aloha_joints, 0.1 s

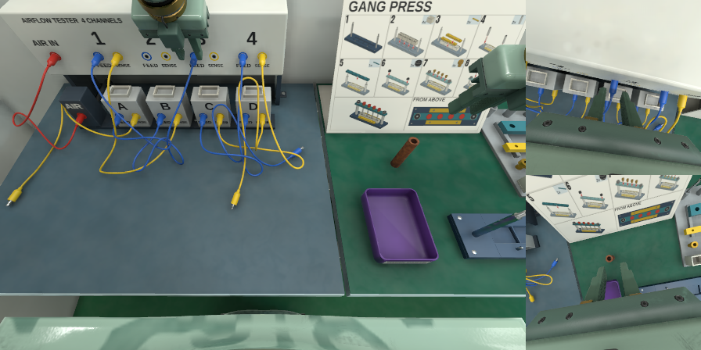R joints 129 75 -115 125 -124 89 -156, 467 -340 211, 35 0 -94, 0 -100 0, 26. L joints 113 30 -105 88 -123 83 -143, 625 149 204, 40 0 -92, 0 -100 0, 26. Torso joints 288. Base. Head 0 59. Camera 155 0 508, 51 0 -86, 0 -100 0
[1.972, 0.516, -1.830, 1.538, -2.138, 1.450, -2.494, 0.23, 2.247, 1.303, -2.007, 2.174, -2.162, 1.558, -2.719, 0.23, 0.288, 0.000, 0.000, 0.000, 0.002, 1.030]

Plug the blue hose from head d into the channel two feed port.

[2.028, 0.603, -1.822, 1.747, -2.119, 1.472, -2.510, 0.23, 2.247, 1.302, -2.007, 2.174, -2.162, 1.557, -2.719, 0.23, 0.288, 0.000, 0.000, 0.000, 0.002, 1.029]
